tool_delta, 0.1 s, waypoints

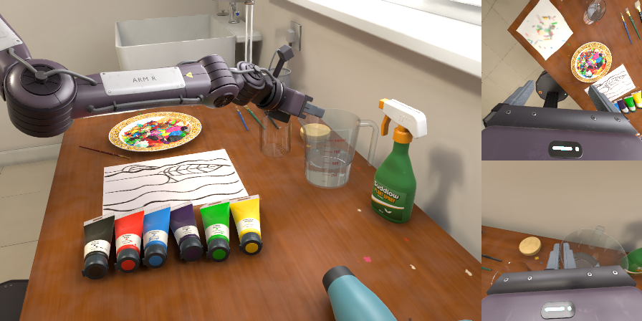R 156 365 868, 77 48 42, 51 -7 -86, 6. L -408 113 1173, 0 100 0, 87 0 -50, 110. Camera 508, -2 49 87, 100 3 0

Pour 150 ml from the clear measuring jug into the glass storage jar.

R505500503485500508494 L500499500500500500500
